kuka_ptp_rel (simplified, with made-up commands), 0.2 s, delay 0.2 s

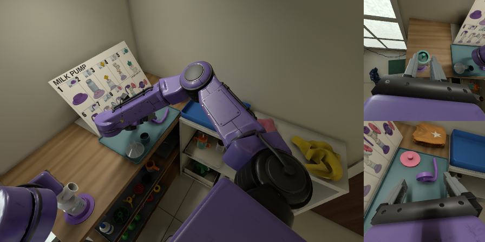R joints 97 30 57 87 16 119 73, 589 -308 843, 26 -76 -59, -83 -49 26, 94. L joints 104 37 90 136 17 124 60, 434 77 1012, 70 8 -70, 12 -99 0, 32. Torso joints 689. Base. Camera 104 -56 1402, 45 -47 -76, -72 -69 0

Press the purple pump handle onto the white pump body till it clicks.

R: PTP_REL {A1 -2.57, A2 0.82, A3 0.24, A4 -2.50, A5 -0.46, A6 -3.33, A7 0.97}
R: GRIP(74.7)
L: PTP_REL {A1 0.02, A2 0.11, A3 0.02, A4 0.15, A5 0.00, A6 0.03, A7 0.03}
